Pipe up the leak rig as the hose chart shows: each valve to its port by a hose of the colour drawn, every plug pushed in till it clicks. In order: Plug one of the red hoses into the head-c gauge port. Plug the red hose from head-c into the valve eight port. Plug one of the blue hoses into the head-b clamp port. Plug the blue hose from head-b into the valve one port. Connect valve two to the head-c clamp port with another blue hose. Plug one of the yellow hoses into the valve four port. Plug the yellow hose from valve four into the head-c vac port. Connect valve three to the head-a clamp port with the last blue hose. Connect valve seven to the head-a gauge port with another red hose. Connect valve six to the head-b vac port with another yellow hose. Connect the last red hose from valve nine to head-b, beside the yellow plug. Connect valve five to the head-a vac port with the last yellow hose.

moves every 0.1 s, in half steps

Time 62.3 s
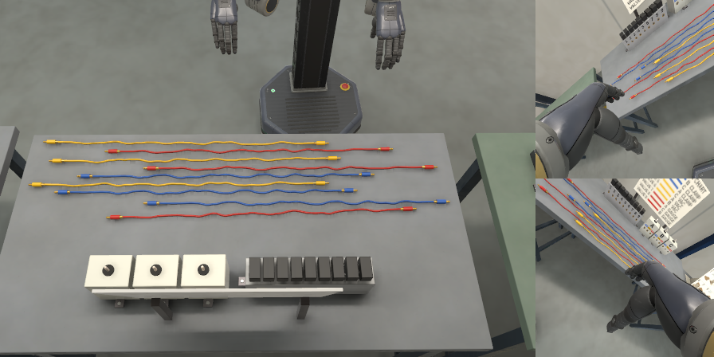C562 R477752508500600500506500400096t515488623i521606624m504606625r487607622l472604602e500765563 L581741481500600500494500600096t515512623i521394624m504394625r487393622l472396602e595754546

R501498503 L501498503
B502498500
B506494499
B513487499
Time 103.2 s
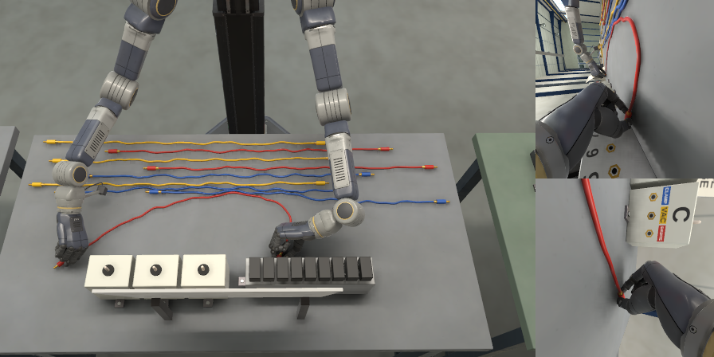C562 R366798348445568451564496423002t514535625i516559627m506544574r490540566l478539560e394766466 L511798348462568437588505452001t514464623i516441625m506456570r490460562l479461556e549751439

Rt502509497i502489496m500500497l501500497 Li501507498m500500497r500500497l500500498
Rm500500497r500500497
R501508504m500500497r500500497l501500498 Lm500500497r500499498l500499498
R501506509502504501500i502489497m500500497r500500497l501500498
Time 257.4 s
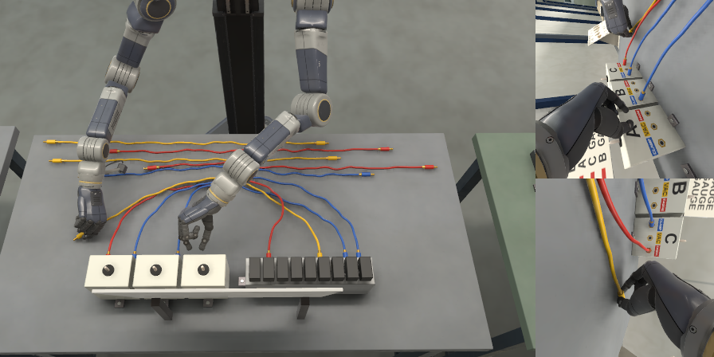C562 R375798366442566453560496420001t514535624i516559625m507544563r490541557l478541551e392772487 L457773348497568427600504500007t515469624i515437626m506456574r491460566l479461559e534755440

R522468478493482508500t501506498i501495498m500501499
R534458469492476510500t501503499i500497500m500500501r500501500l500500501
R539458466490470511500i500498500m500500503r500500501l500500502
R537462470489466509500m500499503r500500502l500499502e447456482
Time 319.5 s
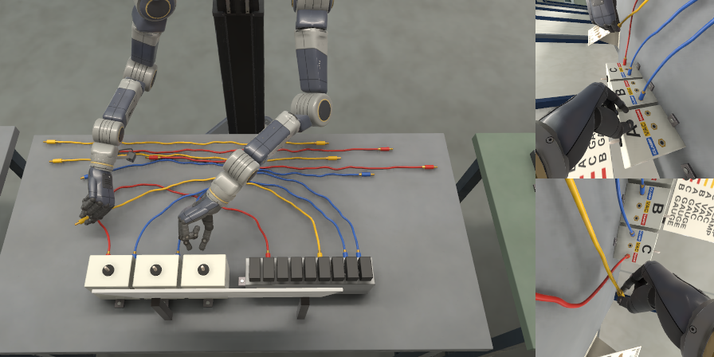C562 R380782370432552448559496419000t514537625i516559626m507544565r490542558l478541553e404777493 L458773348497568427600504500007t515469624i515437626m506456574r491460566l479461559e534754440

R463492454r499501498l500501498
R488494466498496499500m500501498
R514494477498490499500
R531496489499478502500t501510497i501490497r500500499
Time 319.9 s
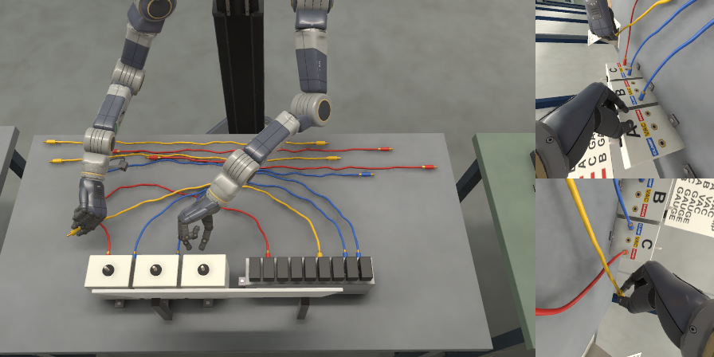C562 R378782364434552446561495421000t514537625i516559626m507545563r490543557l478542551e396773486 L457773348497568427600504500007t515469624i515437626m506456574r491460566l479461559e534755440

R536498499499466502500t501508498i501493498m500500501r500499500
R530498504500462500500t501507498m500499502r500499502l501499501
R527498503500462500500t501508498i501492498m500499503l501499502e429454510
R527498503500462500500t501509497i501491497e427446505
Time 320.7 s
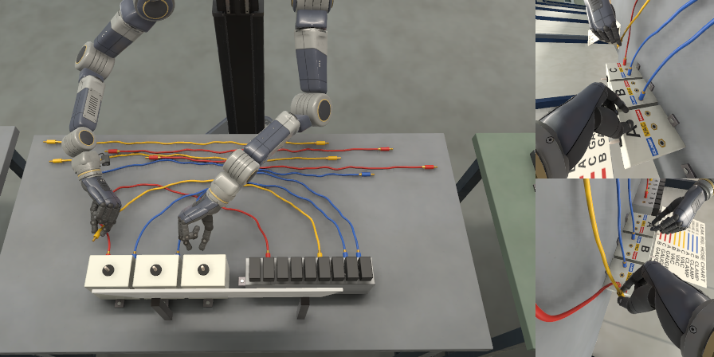C562 R392782362474551418595496468000t513537625i516559626m507545564r490543557l478541552e375758488 L457773348497568427600504500007t515469624i515437626m506456574r491460566l479461559e534754440

R534498499500462500500t502510497i502491497
R539498496500462500500t501507498i500494498m500499500r500500501l501500501
R542498493500464500500i500494498m500499502r500499502l501499502
R541504484501474498500m500499503
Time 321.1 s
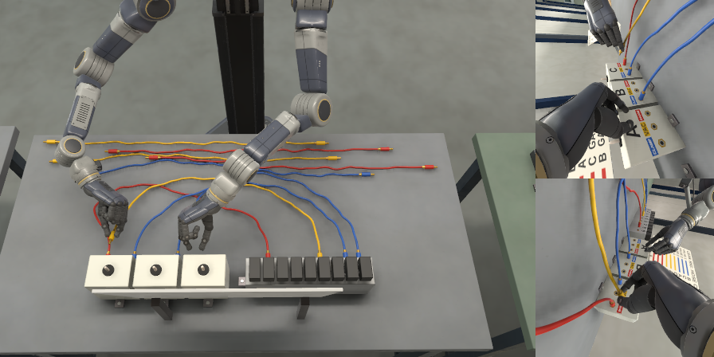C562 R400782361495551414600496491000t514537625i516560626m507544565r490542558l478541552e376757482 L457773348497568427600504500007t515469624i515437626m506456574r491460566l479461559e534754440

R536512474503486499500i501493498r500499502l500499502
R525518470508496501500
R513520473510502501500
R506516481508504501500
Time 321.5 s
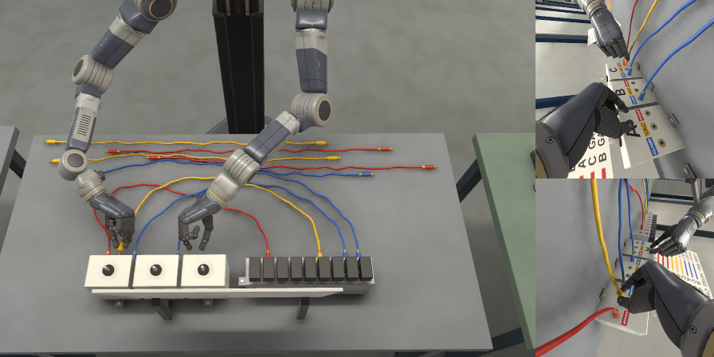C562 R406786355499555417600496497000t514537625i516560626m507544567r490541560l478540554e377755472 L458773348497568427600504500007t515469624i515437626m506456574r491460566l479461559e534754440

R504512489504504499500
Re497492489
hold
hold
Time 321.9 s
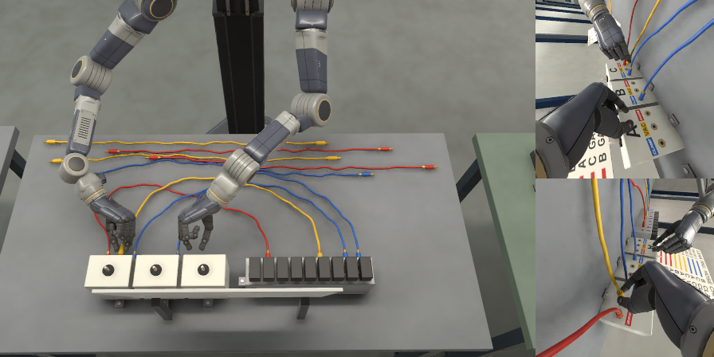C562 R406788353498557418600496495000t514537625i516560626m507544567r490541560l478540554e377754470 L457773348497568427600504500007t515469624i515437626m506456574r491460566l479461559e534755440

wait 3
R503498503
hold
R503498503
hold
hold
R504498499502500501500t500508498i501492498m500500501
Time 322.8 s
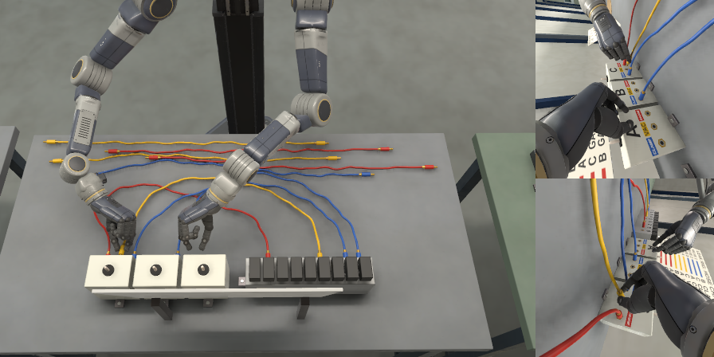C562 R406788353498557418600496495000t514537625i516560626m507544567r490541560l478540554e377754471 L458773348497568427600504500007t515469624i515437626m506456574r491460566l479461559e534755440

R506498494504498499500i502491497
R505498491504496499500t500509497m500500499r500500499l501500499
R501498490
R501496490502498501500
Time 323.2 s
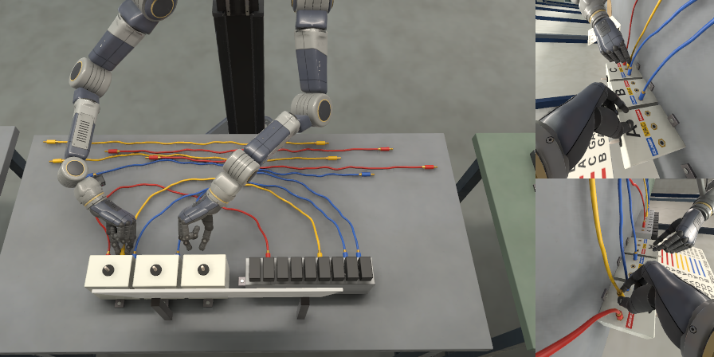C562 R407788351500560420600496497000t513537625i516559626m507544566r490541559l479540553e377752467 L458773348497568427600504500007t515469624i515437626m506456574r491460566l479461559e534755440

R501494490504500501500
R501492492510500501500
R501490492516498501500t503507498m500500499r500501499
R503490492517498499500t503505499i500495499m500501499l500501499
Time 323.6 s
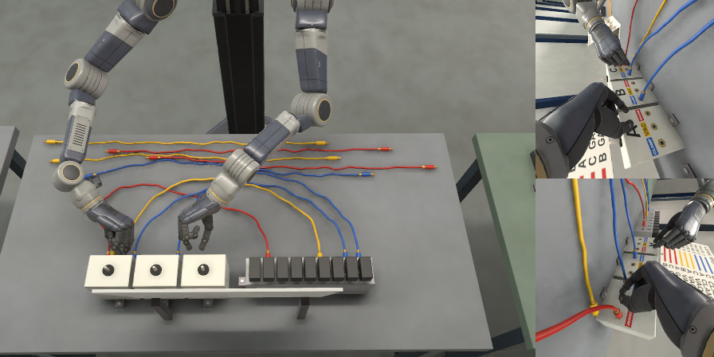C562 R406787348501566425600496498000t514542623i517554624m507544566r490542559l479540553e377748462 L457773348497568427600504500007t515469624i515437626m506456574r491460566l479461559e534755440

R501498503500500500500t502499501i499501501m499500508r500499507l500499506
Rt501501501i499499501r500498508
Rt501501501i500498501
Ri501496500
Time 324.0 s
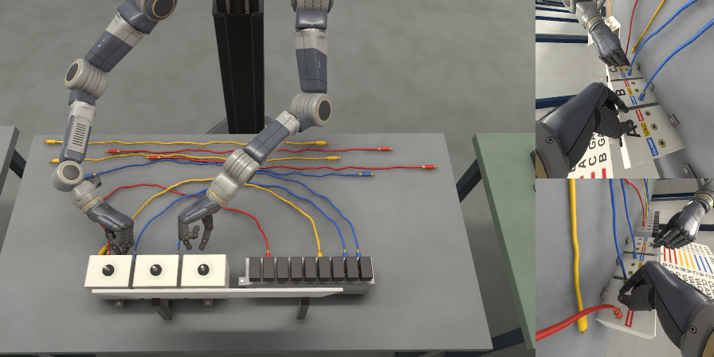C562 R406787349500565424600496497000t514541625i516554626m506544574r490540566l479539559e377748462 L457772348497568427600504500007t515469624i515437626m506456574r491460566l479461559e534755440

Rt501504499i501495499r500500499
Rt501509497i501492497m500500498r500500498l500500499
R503498509t502506498i501495498
R504496520t501498499i500501499m501500500r500501500
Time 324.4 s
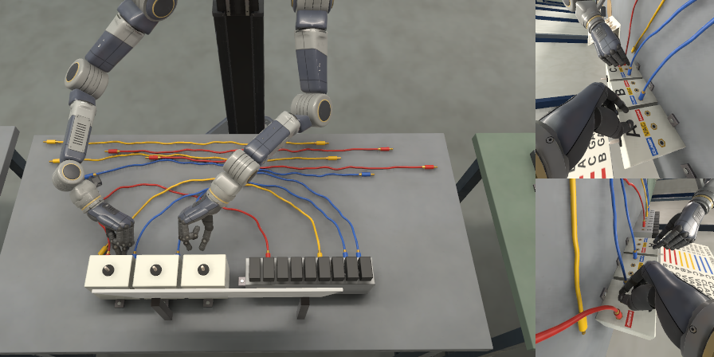C562 R407788350500565424600496497000t514542624i517553626m506544572r490540564l478539558e377748463 L458773348497568427600504500007t515469624i515437626m506456574r491460566l479461559e534755440

R502496539500502500500t501491500i499507500m500500502r500500501l501500501
R501496555500506500500t501490500i499508500
R502498558500516500500i499507500e482516561
R503498549502526501500r500500501e480508559
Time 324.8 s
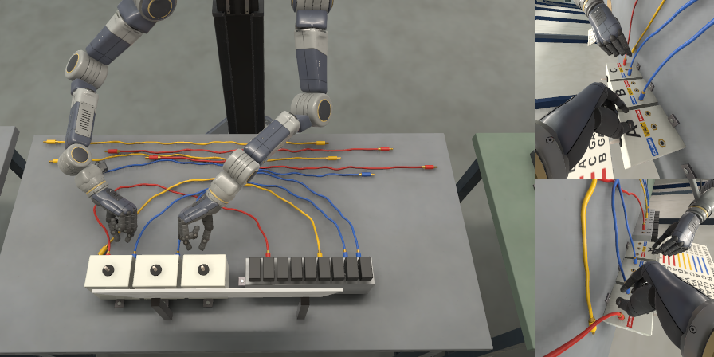C562 R406787360494565425599496489005t515532624i516560625m506544574r490540566l479539559e374752474 L457772348497568427600504500007t515469624i515437626m506456574r491460566l479461559e534755440

R503500541503532499500t500499500e485504550
R499502534503532499500
R496506530503532499500
R492512529503534499500
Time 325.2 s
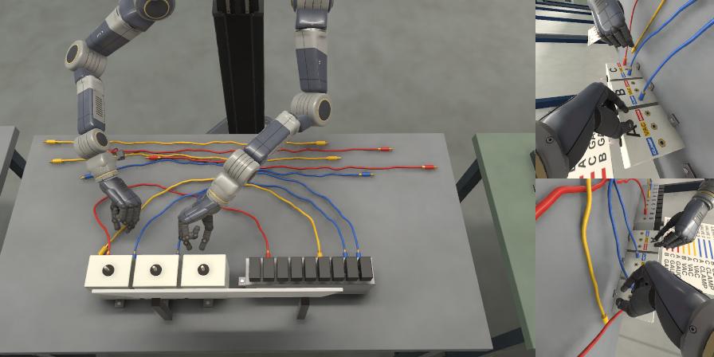C562 R405789367476567430593496465005t515532624i516561625m506544574r490540566l479539559e371753484 L458773348497568427600504500007t515469624i515437626m506456574r491460566l479461559e534754440

R489520526503534499500
R487528521503530499500
R489534513500522500500
R492536506
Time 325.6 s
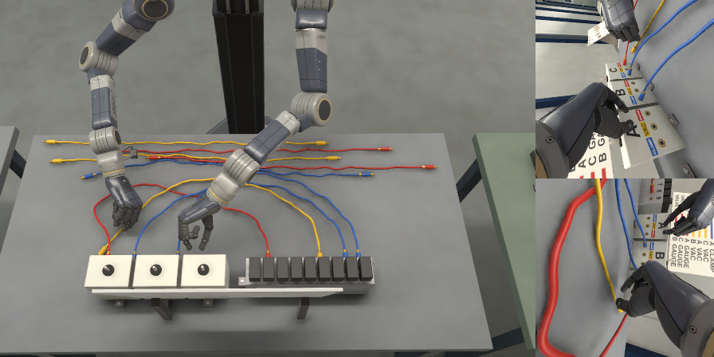C562 R402795371464568436585496448005t515532624i516561625m506544574r490540566l479539559e377760490 L458773348497568427600504500007t515469624i515437626m506456574r491460566l479461559e534754440

R495530503
R497520501
R499510502
hold
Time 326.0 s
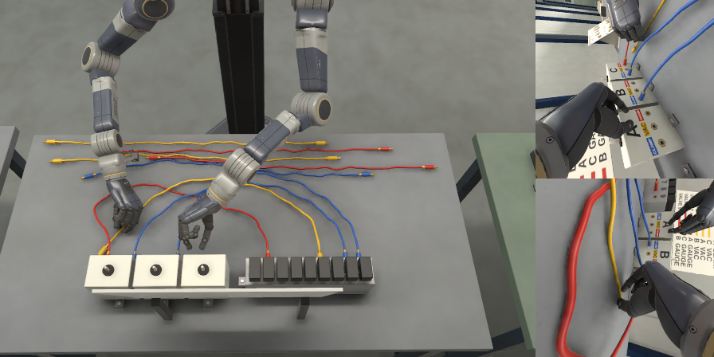C562 R401798371464567435585495447005t513533624i515561625m506544574r490540566l479539559e378761491 L458772348497568427600504500007t515469624i515437626m506456574r491460566l479461559e534754440

R502508501
Rt503499501
Rt503501501
Rt502505500i500497500
Rt502506500
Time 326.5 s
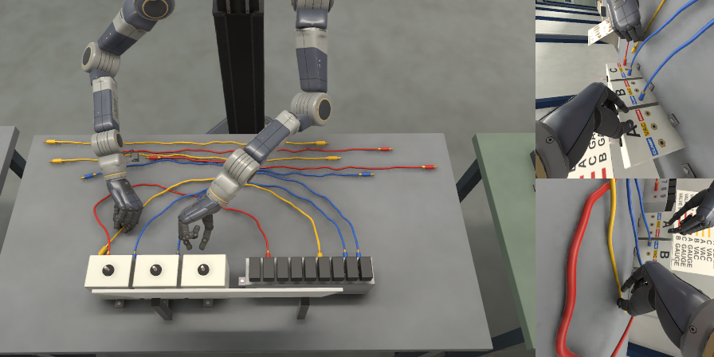C562 R401798371463567435585495447003t513534625i516560625m506544574r490540566l479539559e378761491 L458772348497568427600504500007t515469624i515437626m506456574r491460566l479461559e534754440

Rt502507500
Rt502506500i501496500
R503506505t502506500i501496500
R508504509504496501500t502507500i501495500
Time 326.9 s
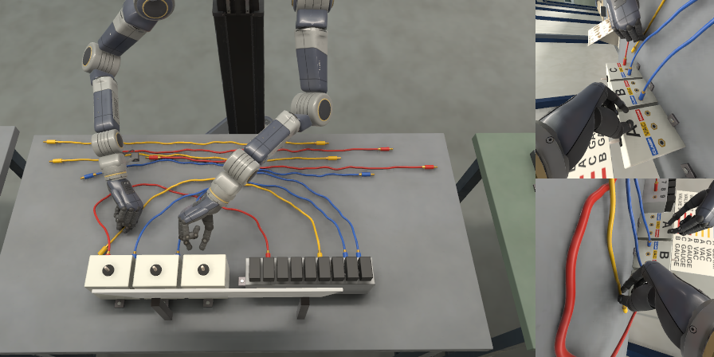C562 R401798371464567435585495448000t514541625i516558626m506544574r490540566l479539559e378762491 L458773348497568427600504500007t515469624i515437626m506456574r491460566l479461559e534754440

R516500516504484501500t501506500i501494500
R520498522502470501500t501506499i501493499
R520498522502462501500i501492499
R518500521502462501500
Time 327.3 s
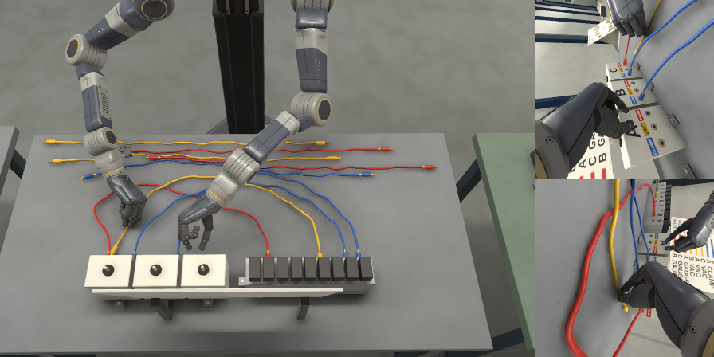C562 R405798375478567430594497467000t514541626i516556627m506544574r490540566l479539559e370753491 L457773348497568427600504500007t515469624i515437626m506456574r491460566l479461559e534754440

R519500519503462499500t502512497i502491497m500500499r500500499
R523500520501460498500t502517495i502486495m500500497r500500497l500500498
R522502518500466500500t502522493i503482493
R516500514500478500500m500500497r500500497l501500497
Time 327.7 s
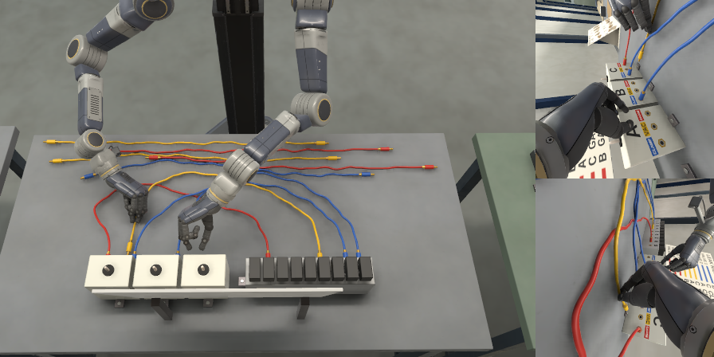C562 R409798378496567426600497491000t514543626i516556626m506544572r490540564l479539558e370753490 L458773348497568427600504500007t515469624i515437626m506456574r491460566l479461559e534754440

R512500508500488500500m500500497r500500497
Rm500500497r500500497l501500498
Rm500500497r500500497l500500498
Rm501500497r500500497l500500498
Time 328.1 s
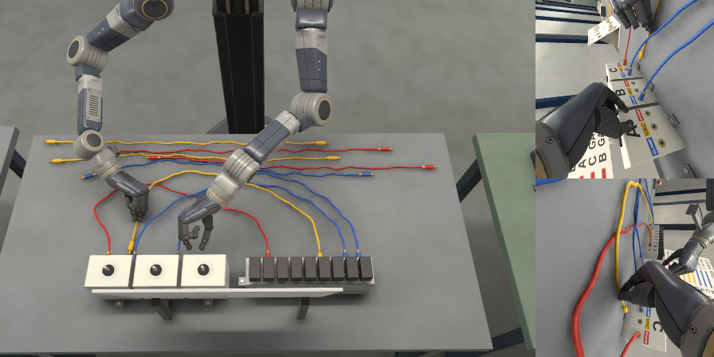C562 R410798378499567426600496495000t514543626i516555626m506544568r490540560l479539555e371754490 L457773348497568427600504500007t515469624i515437626m506456574r491460566l479461559e534754440

Rm501500497l500500498
Rr500500498
Rt502515494i503485494m500500499r500500499
Rt501503498i501494497m500499503r500500503l500500502
Rt501492499i500503499m500500504r500500504l500500505
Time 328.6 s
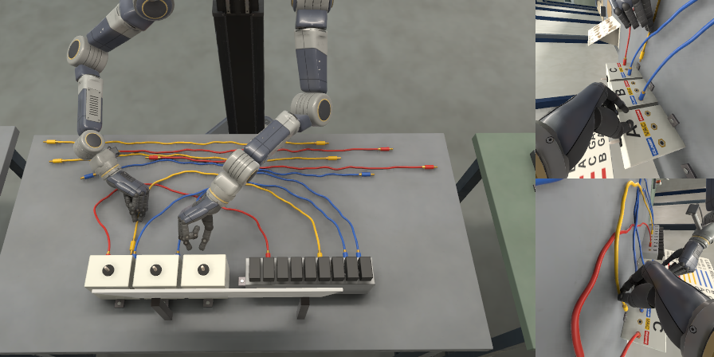C562 R410798378499567426600496495000t514542625i516556626m507544567r491540559l479539554e371754490 L458773348497568427600504500007t515469624i515437626m506456574r491460566l479461559e534754440

Rt500490499i499505499m500500506r500499504
Rt501490499i499506500m500500502r500500502l500500503
Rt501493499i499505500m499500502r500500502l500500502
Rt502495499m499500502
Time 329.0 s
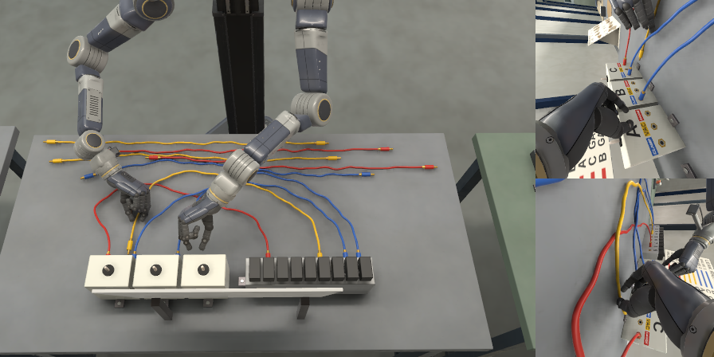C562 R411798378499567426600496495005t514532624i515561625m506544572r491539564l479539559e371754490 L458773348497568427600504500007t515469624i515437626m506456574r491460566l479461559e534754440

Rt502497500i500501500r499500502
R501500496i500499500
R501500485m500499501r500501501
R498500474t502500501i500499500r500501501
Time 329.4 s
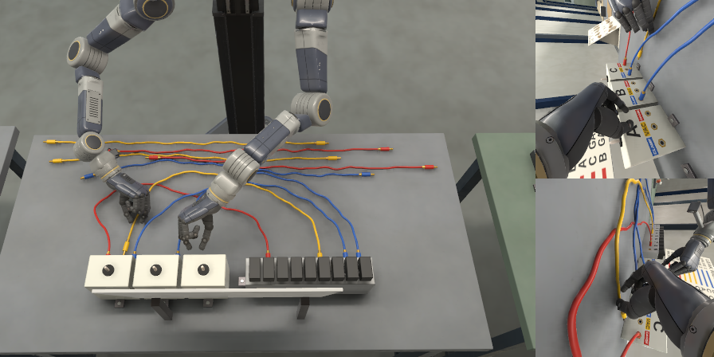C562 R410798376499567426600496495006t514531623i516561625m506544574r490540565l479539559e371754488 L458772348497568427600504500007t515469624i515437626m506456574r491460566l479461559e534754440

R497500463i500498499e499490458
R499500460t501506499i501493498m500500498r500500499l500500499
R499500460t502511497i502488496m500500497r500500497l501500497
R500502468t502512496i502489496m500500497
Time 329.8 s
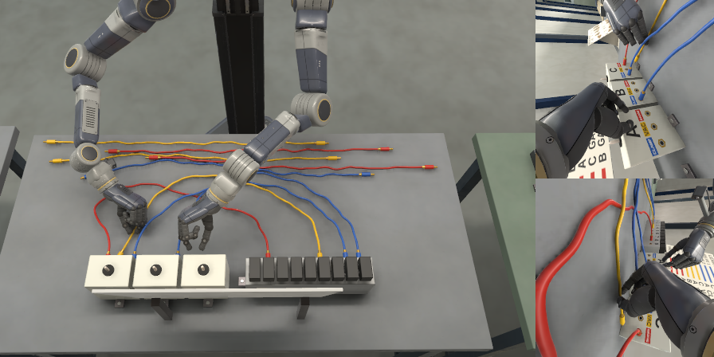C562 R410798368499568426600496495000t514536623i517553623m506543572r490540564l479539557e372752480 L457773348497568427600504500007t515469624i515437626m506456574r491460566l479461559e534754440

R499504477i501492497m500500497r500500497
R500504487m500500497r500500497l500500498
Rm500500497l500500498
Rt502508498i501494498m500500497r500500497l500500498
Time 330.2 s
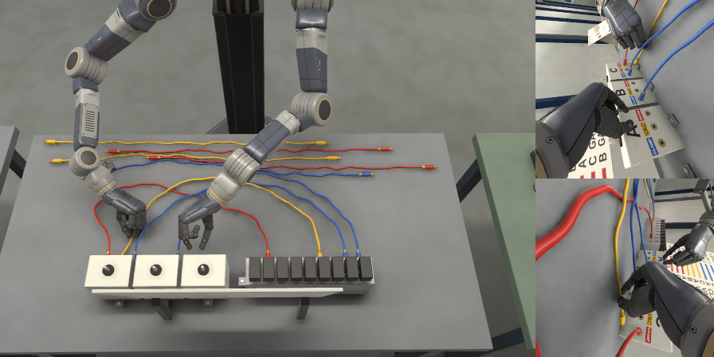C562 R410798365499567426600496495000t514536623i517553623m506544569r490540561l479539555e373752477 L458772348497568427600504500007t515469624i515437626m506456574r491460566l479461559e534754440

Rm500500497r500501497l501501498
Rt502507499i501495499m500500497l500501498
R500506500t502509498i501493498m500500497r500501498l500501498
R500508500502500501500t502510497i501492497m500500497l500501498
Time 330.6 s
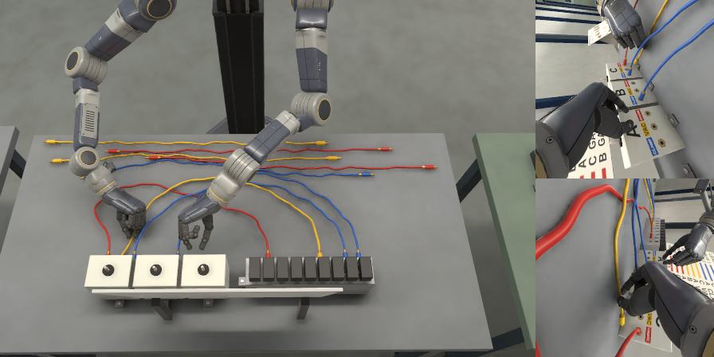C562 R410798365499567426600496495000t514536623i517553623m506544565r490541558l479541552e373752477 L458772348497568427600504500007t515469624i515437626m506456574r491460566l479461559e534754440

Rt502511497i501491497r499501498
Rm500501498l500501499
R502506507r500501499
R501502515t502512496i502491497r500502499
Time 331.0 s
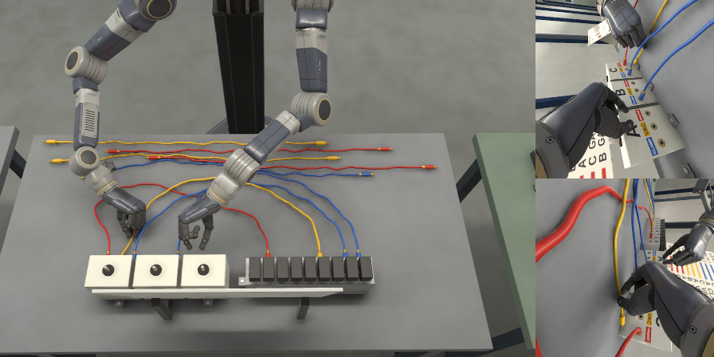C562 R410798366499567426600496495000t514536624i517553624m506545563r490542556l478542551e373752477 L458773348497568427600504500007t515469624i515437626m506456574r491460566l479461559e534754440

R504500531502512501500i502490496
R509498549502528501500t502512496e480494554
R511498554500534500500e473482554
R511498548500534500500e476478540
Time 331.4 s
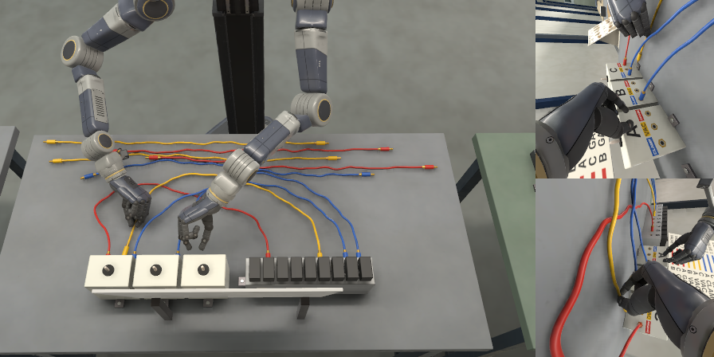C562 R410798375484568428597496475000t514537624i517552624m506545563r490543556l478542551e369751487 L457772348497568427600504500007t515469624i515437626m506456574r491460566l479461559e534754440

R511500542500530500500e492496535
R514502540500528500500e528542549
R512502540500528500500e564578561
R508502534500524500500e569572552
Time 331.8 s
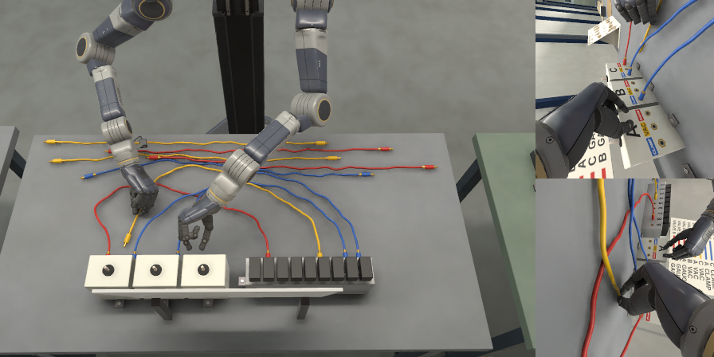C562 R412798383470567433589496456000t514537624i517552624m506545563r490543556l478542551e374758498 L458773348497568427600504500007t515469624i515437626m506456574r491460566l479461559e534754440

R504502527500518500500
R501502515502510501500
R500502506
hold
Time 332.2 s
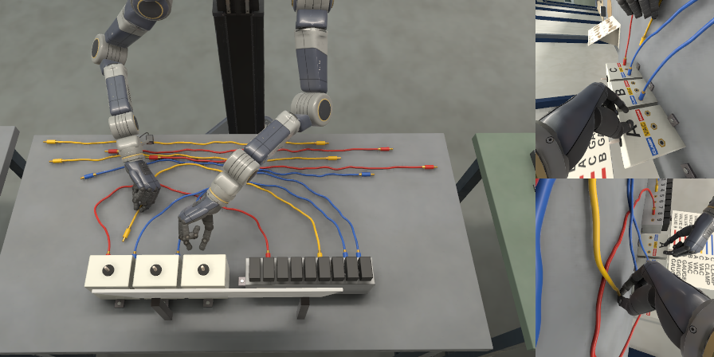C562 R412798386466568435587496450000t514537623i517552624m506545563r490543556l478542551e381765503 L458773348497568427600504500007t515469624i515437626m506456574r491460566l479461559e534754440

hold
R501498503500500500500
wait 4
Rt502510497i501493497m500500501r500500501l500500501
R499500502t501503499i499500500m500501504r500498504
R499502502t501496500i499508501m500499508r500497508l501498504
Rt501494501i499511502m500499509r500498505l501497507
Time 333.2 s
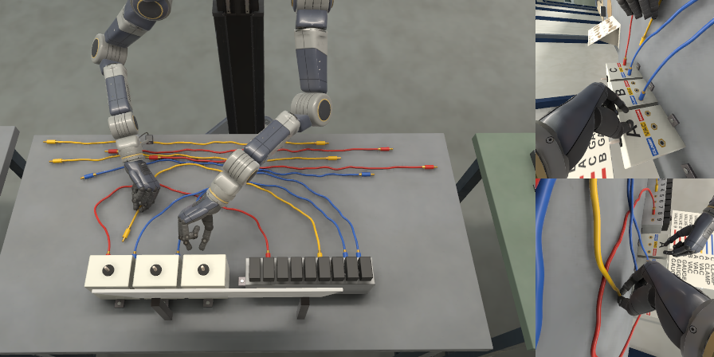C562 R412798386466568435587496450000t514536623i517554624m506545567r490541560l478541553e381764504 L458772348497568427600504500007t515469624i515437626m506456574r491460566l479461559e534754440

Rt501493501i498512502
Rt501494501i498509501m500499504r500500502
Rt502495501i499506501m500500502l500500502
R501500503i500501500r500500502
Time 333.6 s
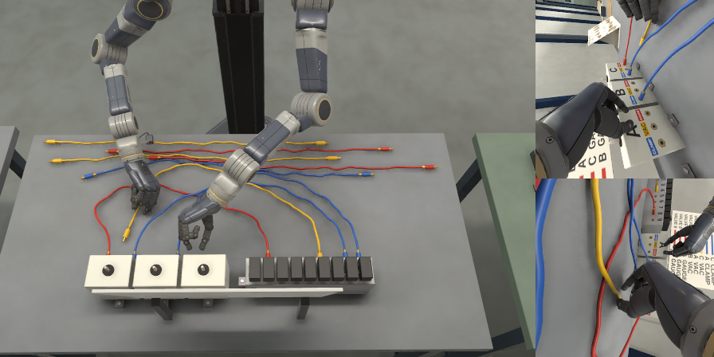C562 R412798386466568435587496450008t514531624i515565626m506544574r490540563l479539559e381765504 L458773348497568427600504500007t515469624i515437626m506456574r491460566l479461559e534754440

R501492503i500498500r500500502
R501480503t503497501r500500502
R494470492t501499500
R483464475t500502500i500499500
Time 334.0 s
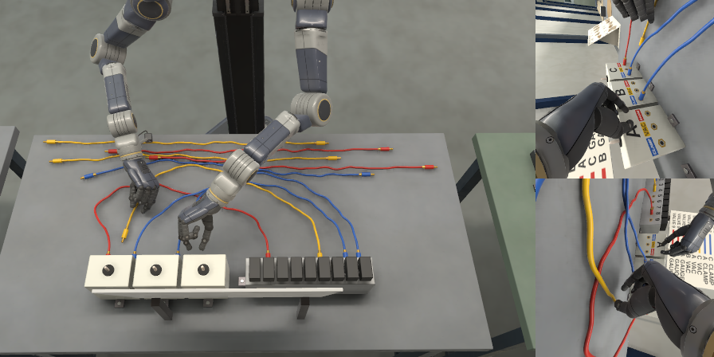C562 R411795385466568435587496450011t516528625i515564626m506544575r490540566l479539560e380764503 L458773348497568427600504500007t515469624i515437626m506456574r491460566l479461559e534754440

R477470463
R475482460t499502500
R482490471
R494494487
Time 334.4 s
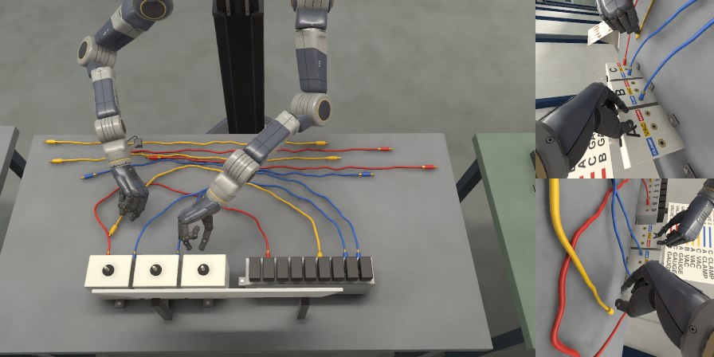C562 R406790377466568435587496450009t515530625i515564626m506544575r490540566l479539560e375759495 L457773348497568427600504500007t515469624i515437626m506456574r491460566l479461559e534754440

hold
hold
R501498503
R493502502500494500500
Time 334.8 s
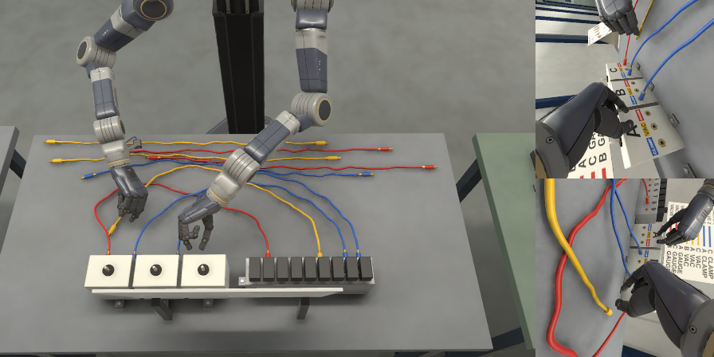C562 R406790377466568435587496450009t515530625i515564626m506544575r490540566l479539560e375759494 L458772348497568427600504500007t515469624i515437626m506456574r491460566l479461559e534754440

R481508500500488500500
R466514499502484501500
R459518497500482500500e468456489
R467524497e499496497
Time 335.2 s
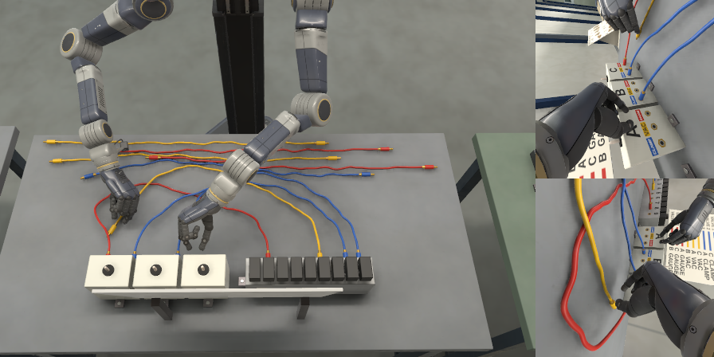C562 R399793376473568432592496460009t515530625i515564626m506544575r490540566l479539560e367749493 L457773348497568427600504500007t515469624i515437626m506456574r491460566l479461559e534754440

R485530499500496500500e515520501
R499526502e513518498
R502514501e508510496
R501508503e503506497
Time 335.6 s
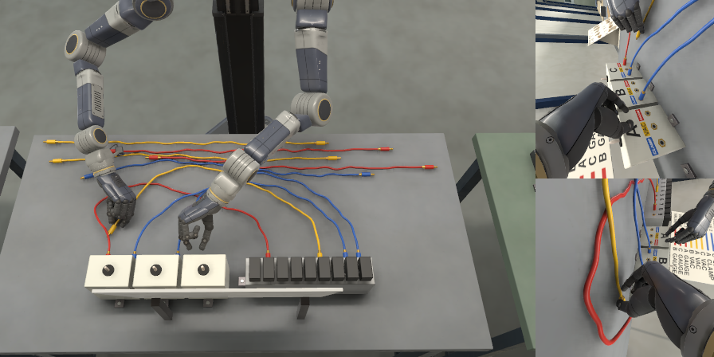C562 R397798376474568431592496462008t513530625i515564626m506544575r490540566l479539560e369752494 L458772348497568427600504500007t515469624i515437626m506456574r491460566l479461559e534754440

Rt503500500e501504496
hold
Ri500499499
Rt503505500i501494500
hold
